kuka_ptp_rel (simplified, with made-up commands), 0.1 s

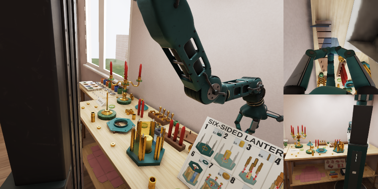R joints -13 36 61 -9 -59 -166, 638 106 195, -1 0 -100, -100 0 1, 0, tips 0 -6 151, 5 3 151, -9 5 152. Torso joints 832. Base. Camera 8 -346 544, 24 91 -33, 97 -23 9

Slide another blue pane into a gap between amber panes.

PTP_REL {A1 0.14, A2 1.20, A3 -2.86, A4 0.02, A5 1.38, A6 0.12}
GRIP(19.0)
